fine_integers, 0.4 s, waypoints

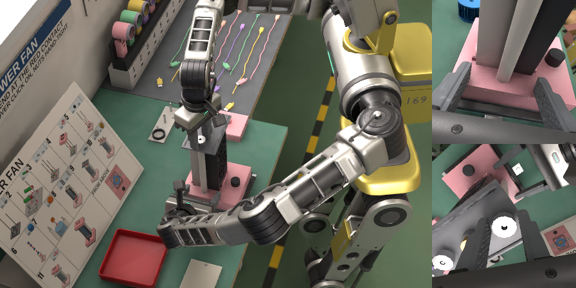R 419 51 246, 0 0 -100, 70 72 0, 32. L 426 66 60, -35 -84 -41, -93 38 0, 73. Base. Camera 413 1163 1459, -2 -67 -74, -100 7 -4
41940,5075,24604,-11833,-29079,7,3240,42630,6580,6008,11574,-17277,7463,7300,0,0,0

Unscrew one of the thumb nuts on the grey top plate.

41964,5077,24637,-22982,-21420,13,3240,42523,6669,5577,11551,-17476,7402,7300,50,0,0
